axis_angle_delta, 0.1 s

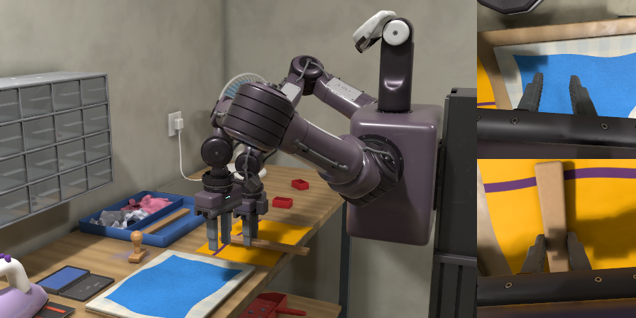R 406 -18 848, 0 0 -100, -6 -100 0, 27. L 379 230 939, 0 0 -100, 22 97 0, 34. Base. Camera -99 1254 1405, 38 -89 -24, -92 -39 -1

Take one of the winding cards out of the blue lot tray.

right position: 0.1 0.1 0.0; rotation: -0.04 0.70 -0.71 0.1; gripper: 2.5
left position: 0.0 0.0 0.0
base: 0.0 0.0 0.0
